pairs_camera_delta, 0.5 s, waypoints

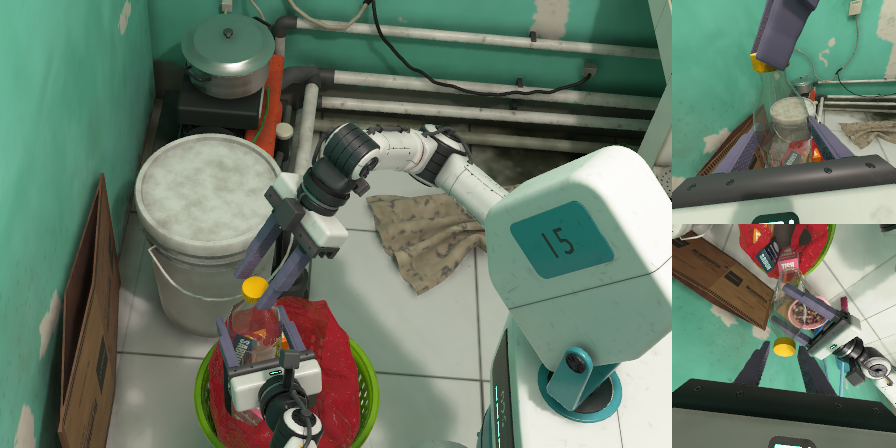R -118 91 1507, -54 73 42, 54 68 -50, 52. L -131 153 1612, -30 -53 79, 95 -19 24, 84. Camera 1988, 7 -63 -78

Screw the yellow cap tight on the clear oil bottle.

R: position x=+0 y=+1 z=+1 rotation rx=+6.7 ry=+0.0 rz=-11.5 | L: position x=+0 y=+0 z=+0 rotation rx=-0.3 ry=+0.0 rz=+0.0 grip=-4
